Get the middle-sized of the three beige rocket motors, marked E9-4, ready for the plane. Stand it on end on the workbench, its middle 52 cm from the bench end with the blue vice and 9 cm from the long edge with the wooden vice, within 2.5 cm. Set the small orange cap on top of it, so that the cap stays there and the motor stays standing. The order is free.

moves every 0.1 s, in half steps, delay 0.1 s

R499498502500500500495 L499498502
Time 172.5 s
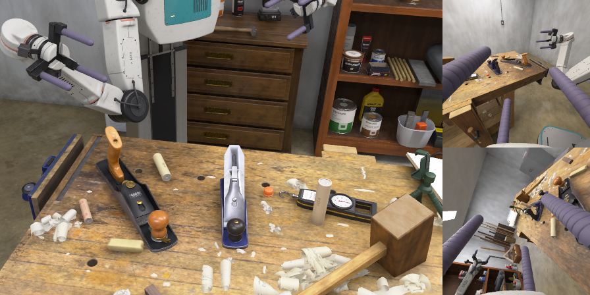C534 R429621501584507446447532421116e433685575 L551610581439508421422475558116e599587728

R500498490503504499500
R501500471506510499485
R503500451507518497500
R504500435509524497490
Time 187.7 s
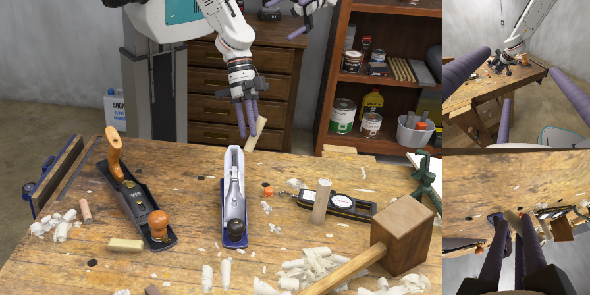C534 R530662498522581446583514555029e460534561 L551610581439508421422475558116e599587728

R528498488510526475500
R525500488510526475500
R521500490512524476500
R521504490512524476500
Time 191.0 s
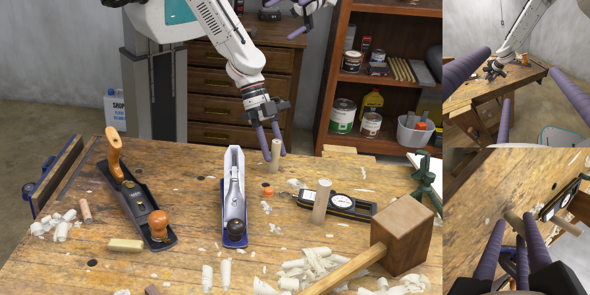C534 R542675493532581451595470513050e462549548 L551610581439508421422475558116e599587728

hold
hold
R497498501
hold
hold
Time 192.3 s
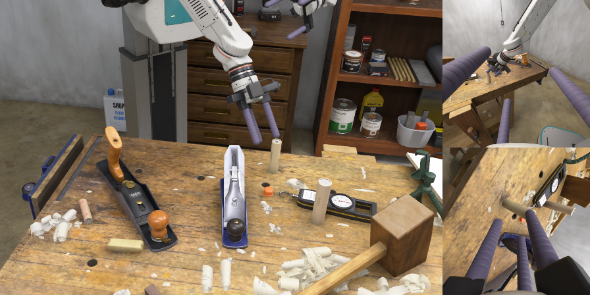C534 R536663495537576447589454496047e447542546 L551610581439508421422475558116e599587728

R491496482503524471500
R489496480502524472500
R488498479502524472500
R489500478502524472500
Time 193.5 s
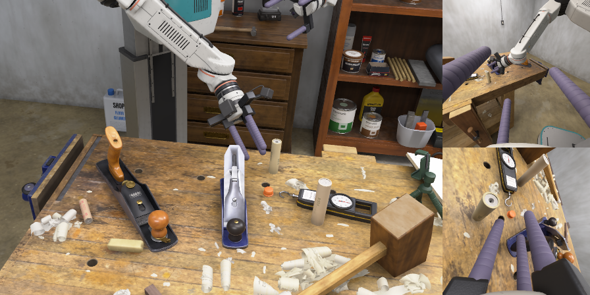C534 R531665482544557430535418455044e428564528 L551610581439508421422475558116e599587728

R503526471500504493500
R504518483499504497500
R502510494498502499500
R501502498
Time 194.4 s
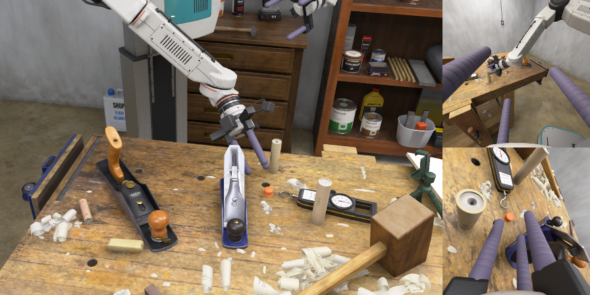C534 R533671475544555429529416454044e431572525 L551610581439508421422475558116e599587728

R527528465
R520532470
R512530479
R506522487501498498489
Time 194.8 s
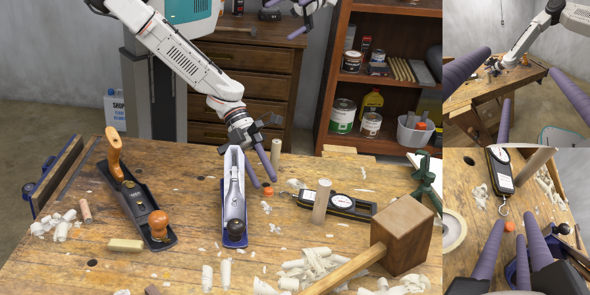C534 R539677468544555429529416454041e437579524 L551610581439508421422475558116e599587728

R502512497
R498506499
R499500502498500499500
hold
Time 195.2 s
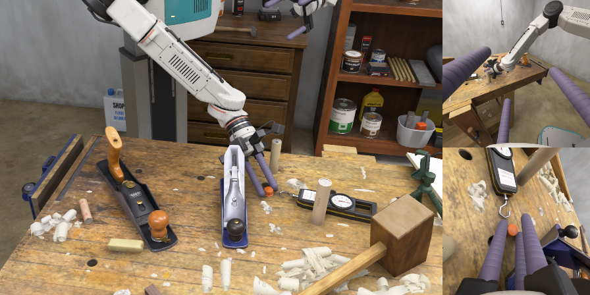C534 R540680466545555430529416453030e437581524 L550610581439508421422475558116e599587728

hold
R497498501500500500490
hold
hold
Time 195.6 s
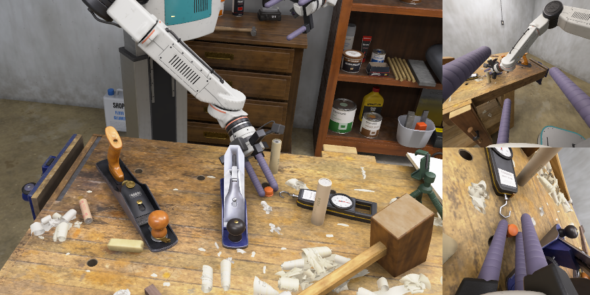C534 R540680467545555430529416454026e437581524 L551610581439508421422475558116e599587728

hold
hold
hold
R497498501500500500505
hold
hold
hold
hold
hold
R499498502
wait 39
R497476501
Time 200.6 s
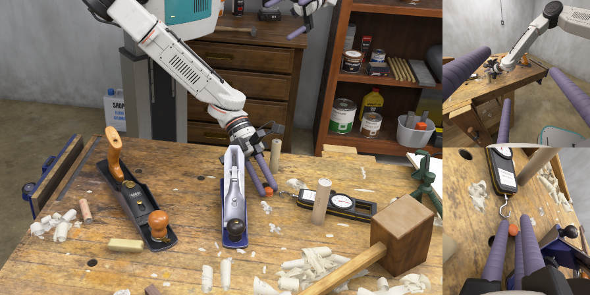C534 R540680467545555430529416454026e437581524 L551610581439508421422475558116e599587728

R497452501
R497428501
R498414503
R500406507
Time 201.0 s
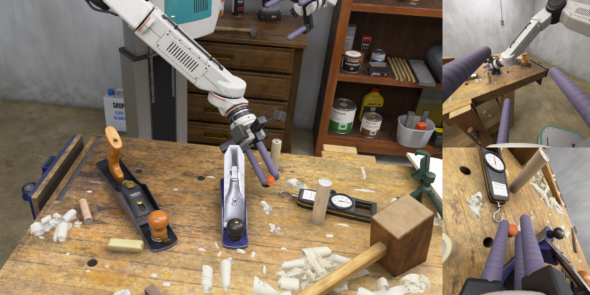C534 R540666467546554430529416454026e433571526 L551610581439508421422475558116e599587728

R503410517e485448519
R507420536
R511436558
R516460575
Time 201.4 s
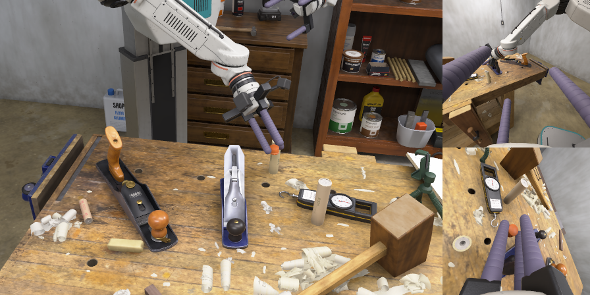C534 R541651472546555430529416454026e431562529 L551610581439508421422475558116e599587728

R517484580
R513506565
R508522542
R502526521
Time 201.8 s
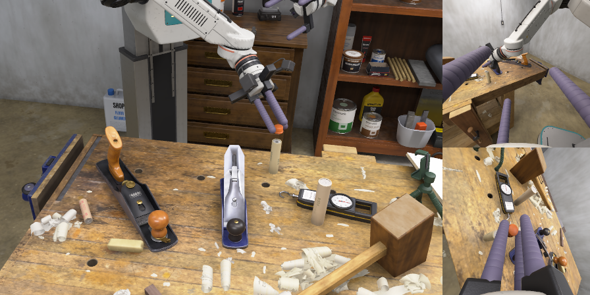C534 R544649488545555429529416454026e435556533 L551610582439508421422475558116e599587728

R498520506500498500500
R496514502
R497506501
R497500501
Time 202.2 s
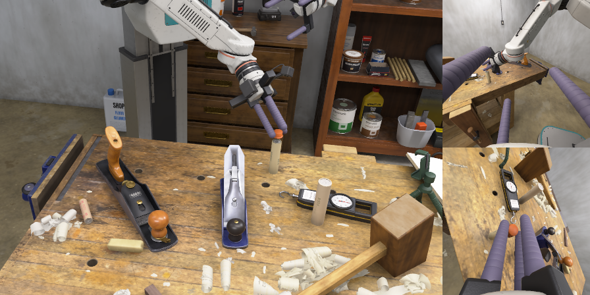C534 R545653489546555430530416454026e437558532 L551610581439508421422475558116e599587728

hold
hold
R497506501
R496514499
R496516499
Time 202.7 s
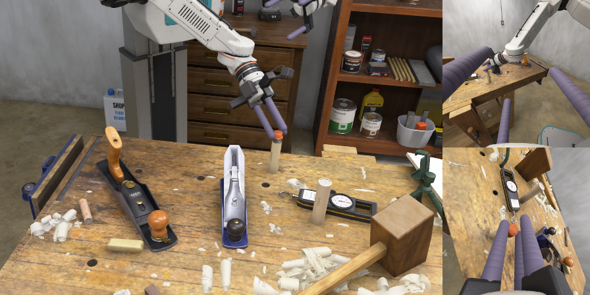C534 R545655489546555430530416454026e437559532 L551610581439508421422475558116e599587728

R497514501
hold
R497500501
hold
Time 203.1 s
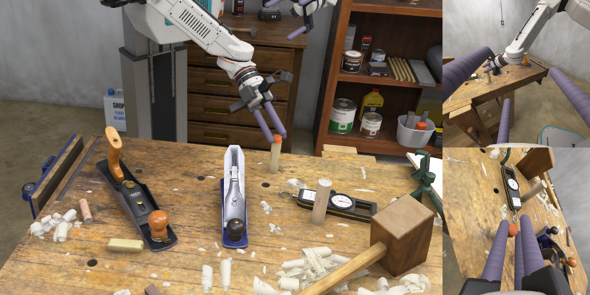C534 R545657489546554430529416454026e438560531 L551610581439508421422475558116e599587728

hold
R497500501500500500525
hold
hold
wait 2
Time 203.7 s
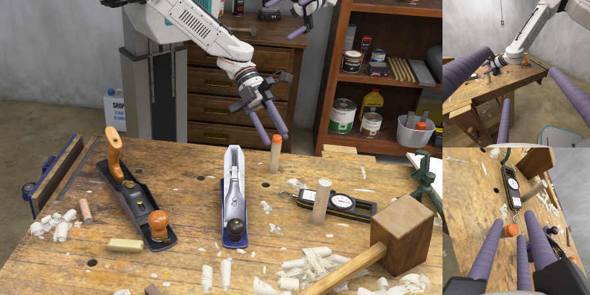C534 R544657489546555430530416454051e438560531 L551610581439508421422475558116e599587728

hold
R492490512
R481476528
R469458544500500500513
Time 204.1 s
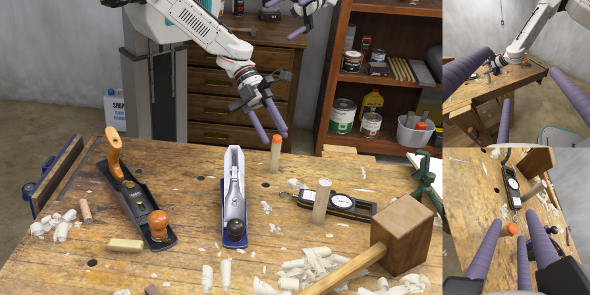C534 R543655492546555430530416454051e436558532 L551610581439508421422475558116e599587728

R460440558
R459432559500502500529
R464436553
R472446541500500500509
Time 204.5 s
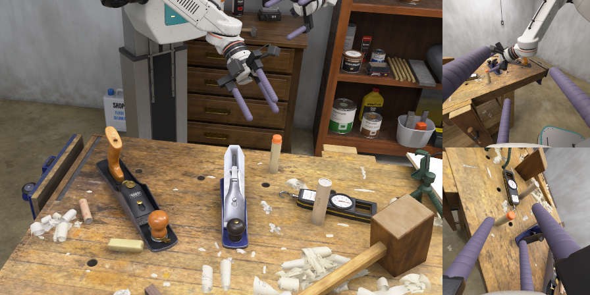C534 R536643503546554430529416454080e430550536 L550610582439508421422475558116e599587728

R478458531
R486474520
R493488507
hold
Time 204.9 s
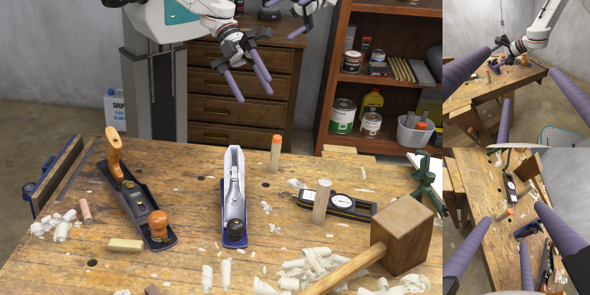C534 R532636509546554430529416454088e424544540 L551610581439508421422475558116e599587728

hold
hold
hold
hold
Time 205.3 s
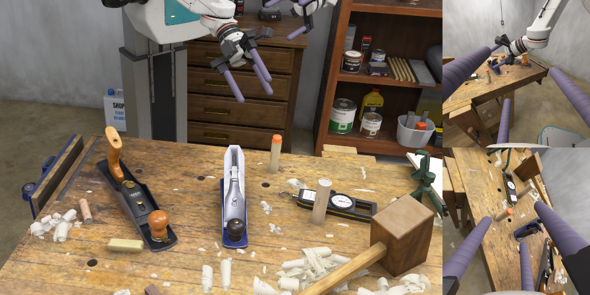C534 R532636508546554430529416454088e424543541 L551610581439508421422475558116e599587728

hold
hold
hold
hold
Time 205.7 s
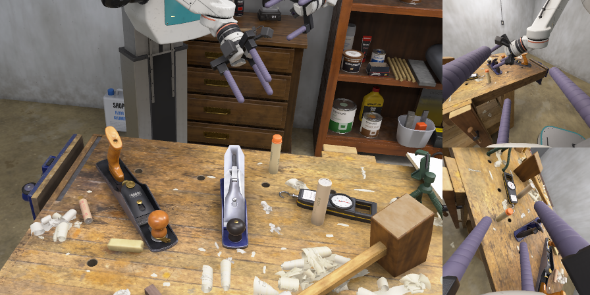C534 R532636508546554430529416454088e424543541 L551610581439508421422475558116e599587728

done
